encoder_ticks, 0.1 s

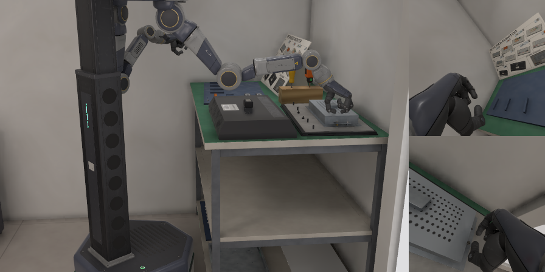R joints 42 48 6 50 -2 -61 -4, 532 -636 60, 0 0 -100, 72 -69 0, 6, tips 18 31 107, 18 60 108, 7 44 68, -10 41 61, -22 40 55. L joints 32 2 -13 125 22 -58 -18, 499 270 210, 57 0 -82, -82 0 -57, 6, tips 17 -32 107, 18 -62 108, 6 -43 74, -10 -40 66, -21 -39 59. Torso joints 617. Base. Camera -955 -1667 525, 60 74 -30, 77 -63 -1
2530,2600,2113,2620,2024,1351,2005,6,18,31,107,18,60,108,7,44,68,-10,41,61,-22,40,55,2416,2074,1904,3471,2300,1388,1845,6,17,-32,107,18,-62,108,6,-43,74,-10,-40,66,-21,-39,59,617,0,0,2048

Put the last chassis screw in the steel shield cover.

2529,2609,2113,2637,2023,1322,2006,5,18,33,106,18,61,107,7,44,73,-10,42,63,-22,40,58,2416,2074,1904,3471,2299,1388,1845,6,17,-32,107,18,-62,108,6,-43,74,-10,-40,66,-21,-39,59,617,0,0,2048
